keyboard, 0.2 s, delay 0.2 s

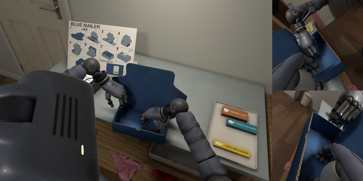R 80 784 565, 0 100 0, -83 0 56, 52, tips 15 14 124, 21 81 125, 4 80 125, -12 81 122, -27 83 109. L -85 703 627, 0 100 0, -95 0 30, 21, tips 15 -29 124, 21 -65 125, 4 -65 125, -12 -65 121, -27 -67 109. Base. Camera 1601, 1 69 72, 100 -1 0

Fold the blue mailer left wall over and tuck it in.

R> z10 L> f8 x1
